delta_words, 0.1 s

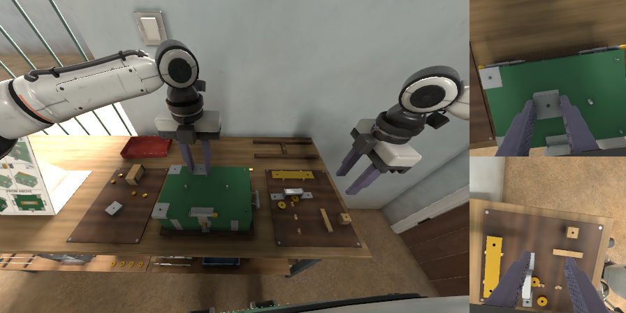R 318 366 259, 0 100 0, -3 0 -100, 52. L -99 338 287, -1 100 -1, 100 1 -2, 37. Base. Head -6 46. Camera 1319, 0 72 70, 100 0 0

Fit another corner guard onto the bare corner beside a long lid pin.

R right 0 tipaway 0 L right 60 down 5 away 21 tipaway 1 close 9 B500500500
